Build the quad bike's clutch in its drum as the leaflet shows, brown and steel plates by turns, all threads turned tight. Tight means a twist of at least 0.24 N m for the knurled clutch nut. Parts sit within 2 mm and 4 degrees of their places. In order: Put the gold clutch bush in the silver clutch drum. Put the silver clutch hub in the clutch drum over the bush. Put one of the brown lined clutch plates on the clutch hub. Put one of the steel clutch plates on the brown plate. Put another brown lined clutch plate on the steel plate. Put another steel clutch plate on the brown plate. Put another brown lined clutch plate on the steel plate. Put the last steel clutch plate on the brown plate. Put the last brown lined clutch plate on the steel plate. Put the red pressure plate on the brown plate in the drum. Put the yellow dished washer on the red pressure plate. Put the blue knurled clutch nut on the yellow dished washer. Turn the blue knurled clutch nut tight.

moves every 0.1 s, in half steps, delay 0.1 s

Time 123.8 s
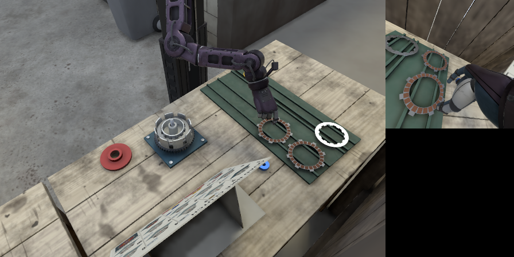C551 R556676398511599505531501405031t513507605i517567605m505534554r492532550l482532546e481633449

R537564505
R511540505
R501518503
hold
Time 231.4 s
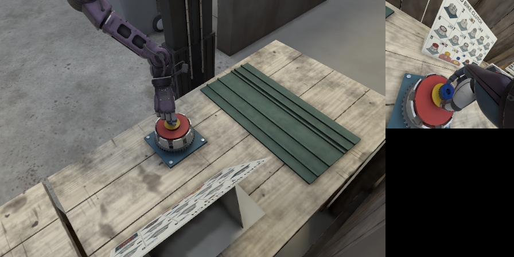C551 R472666394500600501511501401023t506514605i520562606m505538559r491534552l482533547e422577434

Rt500511500i500490499
Rt508513500i494487498
Rt510514499i493487496
Rt511509500i493490497
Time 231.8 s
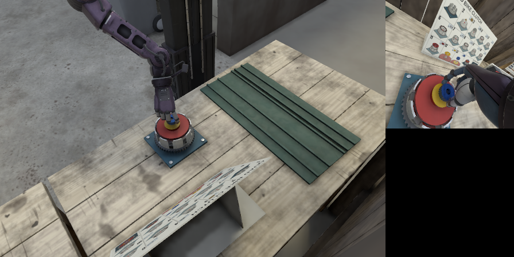C551 R472666394500600501511501401010t497523605i528553605m505538559r491534552l482533547e422577434

Rt512509499
Rt512509499i492491497
Rt513510498
Rt513511498i492490496
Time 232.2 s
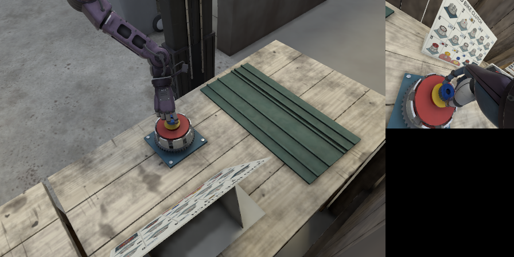C551 R472666393500600501511501401012t500521605i525554606m505538559r491534552l482533547e422577434

Rt514512497i493489496
Rt513513497i493488496
Rt512514496i495487496
hold
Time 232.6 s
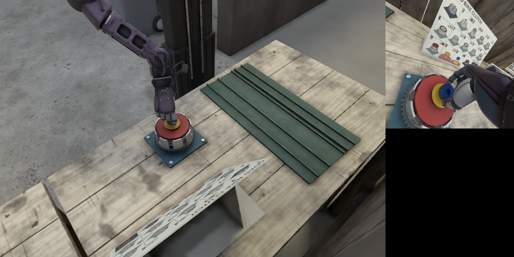C551 R472666393500600501511501401018t508518605i517559606m505538559r491534552l482533547e422577434

Rt504499500i498502500
Rt502496500i499504500
Rt500496500i500504500
Rt494497500i506502500
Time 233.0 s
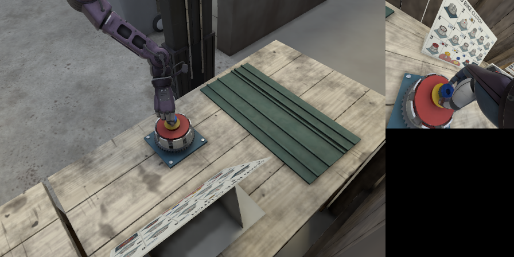C551 R472666393500600501511501401021t514516605i512562606m505538559r491534552l482533547e422577434

Rt486501500i512498500
Rt483506500i516494500
Rt487508500i512492500
Rt496510500i504491499
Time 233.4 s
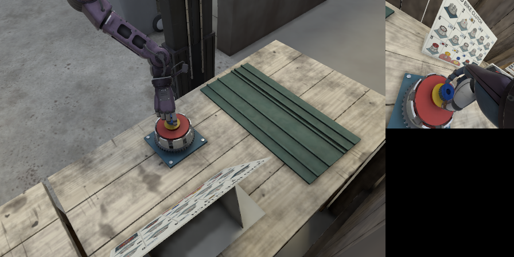C551 R472666394500600501511501401022t502515605i524561606m505538559r491534552l482533547e422577434

Rt505513500i496488498
Rt509514499i492486497
Rt511510499i493490497
R502500501t511509499
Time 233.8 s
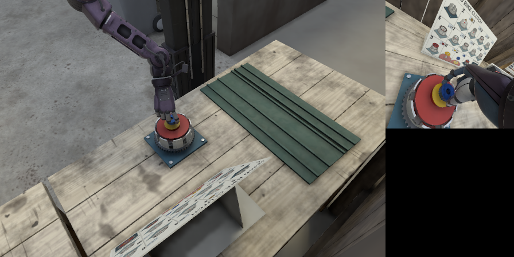C551 R472666394500600501511501401010t498523605i527553606m505538559r491534552l482533547e422577434

Rt512509499i493490496
Rt512510498i493490496
Rt513511498i492490496
Rt513512497i492490496
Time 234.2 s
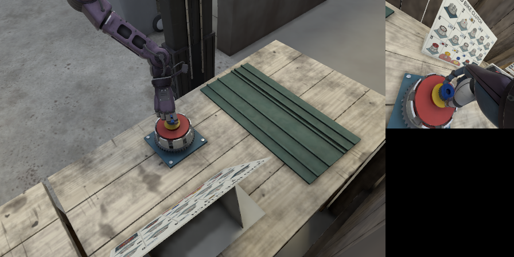C551 R472666393500600501511501401014t501520605i524555606m505538559r491534552l482533547e422577434

Rt513513497i493489496
Rt512514496i495487496
hold
Rt504500499i497500500
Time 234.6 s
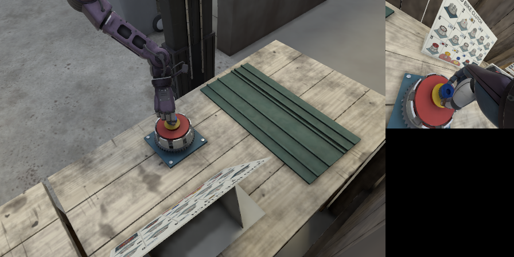C551 R472666393500600501511501401018t510517605i514559605m505538559r491534552l482533547e422577434

Rt502497500i498503500
Rt501496500i499504500
Rt496497500i503502500
Rt489499500i510500500
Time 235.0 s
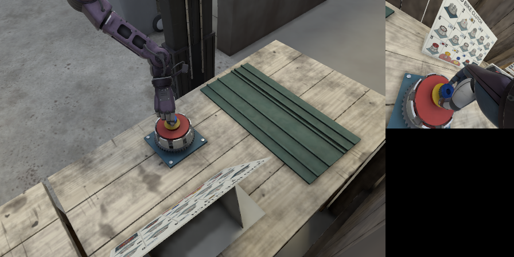C551 R472666394500600501511501401022t514515605i512563605m505538559r491534552l482533547e422577434

Rt484504500i516496500
Rt484507500i515493500
Rt492509500i508492500
Rt502512500i499489499
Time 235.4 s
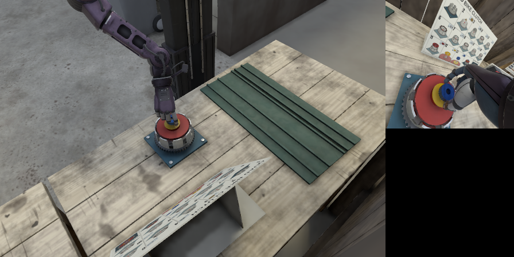C551 R472666394500600501511501401020t499516605i527560606m505538559r491534552l482533547e422577434

Rt509514499i493486497
Rt512510500i493489497
Ri493490497
Rt511509499i493490496
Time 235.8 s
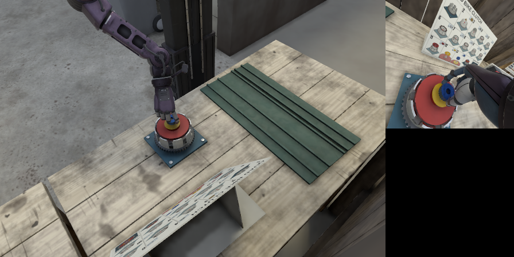C551 R472666394500600501511501401010t498523605i528553606m505538559r491534552l482533547e422577434

Rt512509498i493490496
Rt513510498i492490496
Rt514511497i492490496
Rt513512497i492489496
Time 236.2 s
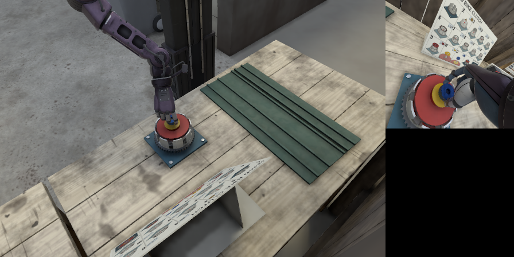C551 R472666393500600501511501401014t502520605i523556606m505538559r491534552l482533547e422577434

Rt512513496i493488496
Rt511514497
Rt505500500i497500500
Rt503498500i499502500
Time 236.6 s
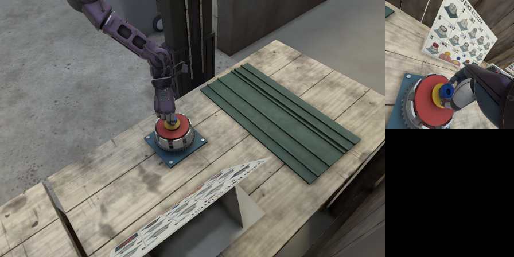C551 R472667393500600501511501401019t512517605i513559605m505538559r491534552l482533547e422577434

Rt501496500i499504500
Rt499496500i501503500
Rt492498500i507501500
R502500501t485503500i514497500
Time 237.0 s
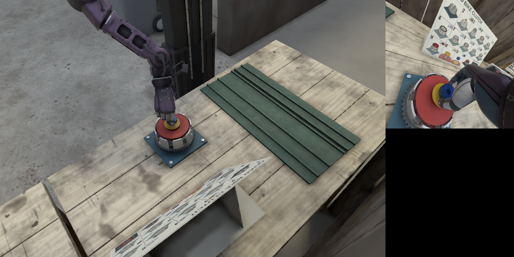C551 R472666394500600501511501401024t514514605i512563606m505538559r491534552l482533547e422577434

Rt483507500i516493500
Rt489508500i511492500
Rt498510500i502490499
Rt507513499i495487497
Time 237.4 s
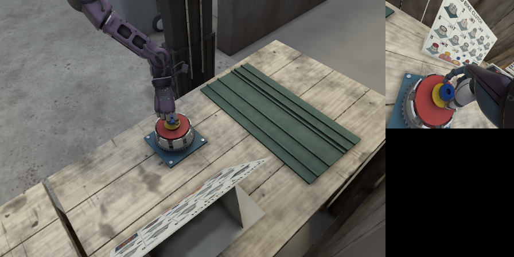C551 R472666394500600501511501401017t497518605i529558606m505538559r491534552l482533547e422577434

Rt510514498i492486496
Rt511510499i493490497
Rt511509499
Rt512509499i493491497
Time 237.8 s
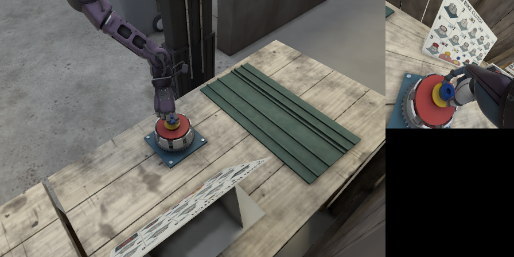C551 R472667394500600501511501401010t498523604i527553605m505538559r491534552l482533547e422577434

Rt512510498i492491496
Rt513510498i491491496
Rt513512497
Rt513513497i494488497
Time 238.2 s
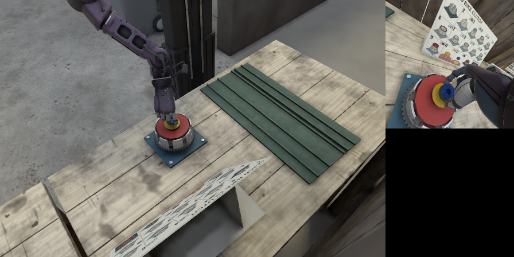C551 R472667393500600501511501401015t503519605i521557605m505538559r491534552l482533547e422577434

Rt511514497i495487497
Rt510515497
Rt504499500i497501500
Rt502496500i499503500
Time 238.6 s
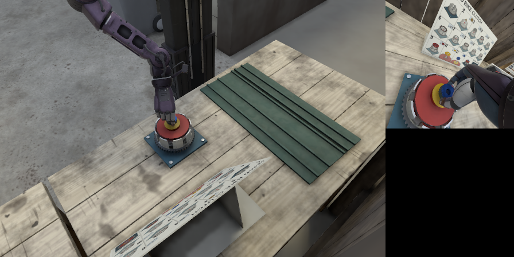C551 R472666393500600501511501401019t513518605i513560606m505538559r491534552l482533547e422577434

Rt499495499i499504499
Rt494497499i504502499
Rt487501500i511499500
Rt483505500i516495500
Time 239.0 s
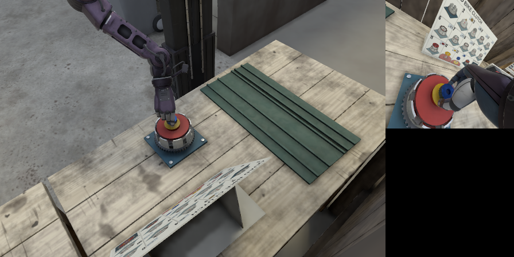C551 R472666394500600501511501401024t513513604i512563605m505538559r491534552l482533547e422577434

Rt485507500i514493500
Rt494509500i506491500
Rt504512500i498488499
Rt510515499i493486497
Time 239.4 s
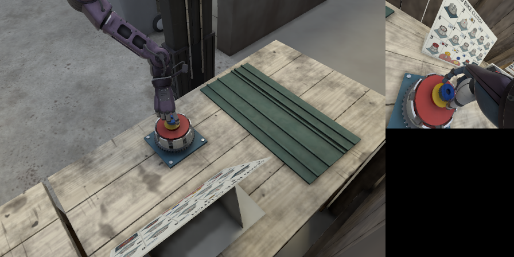C551 R472666394500600501511501401015t495519605i529557605m505538559r491534552l482533547e422577434

Rt512510500i493489497
hold
Rt512509499i493491496
Rt512510498i492491496
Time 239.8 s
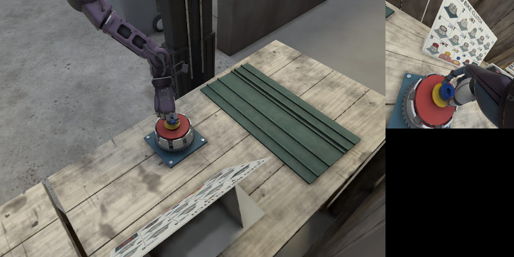C551 R472666394500600501511501401011t499522605i527553606m505538559r491534552l482533547e422577434

Rt513511497i492491496
Rt513512497i492490496
Rt512513496i493489496
Rt511514496i494488496
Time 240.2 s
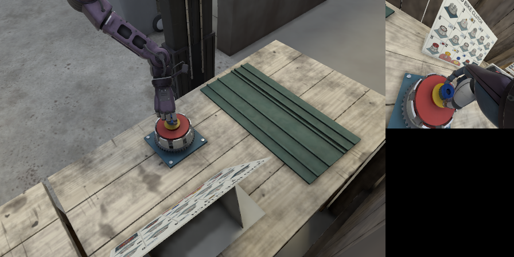C551 R472667393500600501511501401017t506518605i520557606m505538559r491534552l482533547e422577434

Rt509515496i497487497
Rt503500500i497500500
Rt501497500i498503500
Rt500495500i499504500
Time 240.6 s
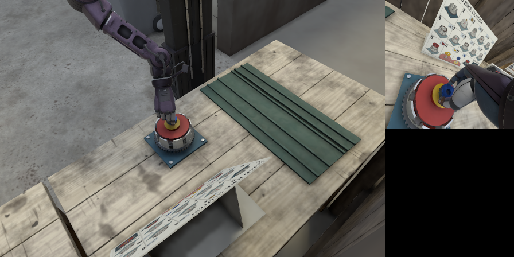C551 R472667393500600501511501401018t515518605i513560606m505538559r491534552l482533547e422577434

Rt497496500i502503500
Rt490499500i509501500
Rt483504500i514496500
Rt483507500i515493500
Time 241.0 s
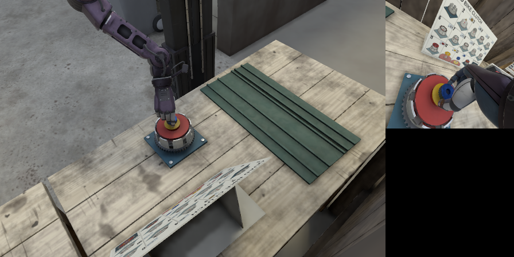C551 R472666394500600501511501401025t511513605i515563606m505538559r491534552l482533547e422577434

Rt490509500i509492500
Rt500511500i500490499
Rt508514499i494487497
R502500501t510514499i492487496
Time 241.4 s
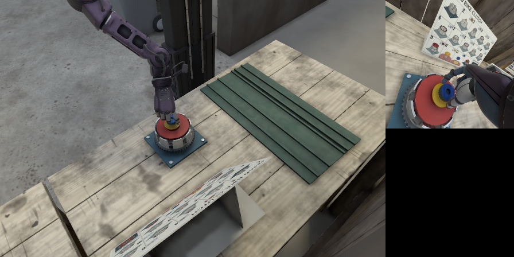C551 R472666394500600501511501401012t496521605i529555606m505538559r491534552l482533547e422577434

Rt512510500i494490497
Rt512509499i494491497
Rt513509499i493491497
Rt513510498i492491496
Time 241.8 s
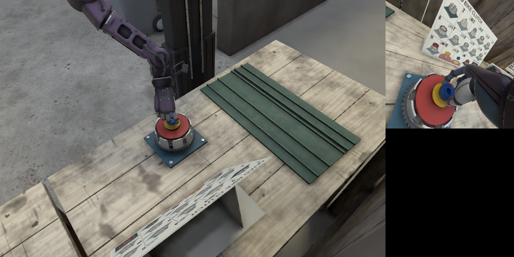C551 R472667394500600501511501401011t499522605i526553605m505538559r491534552l482533547e422577434

Rt513511497i492491496
Rt512513497i492490496
Rt511514496i493489496
Rt510515496i495488497
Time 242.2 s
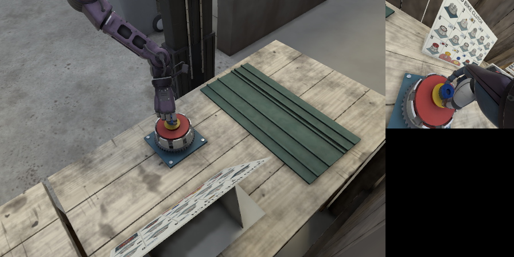C551 R472667393500600501511501401017t507518605i519557605m505538559r491534552l482533547e422577434

hold
Rt502499499i498502500
Rt500495500i499505500
Rt498495500
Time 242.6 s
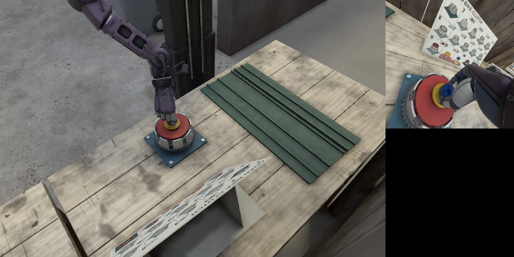C551 R472667393500600501511501401018t516518605i512559606m505538559r491534552l482533547e422577434

Rt492497500i506502500
Rt485502500i512498500
Rt482506500i516494500
Rt487508500i512492500
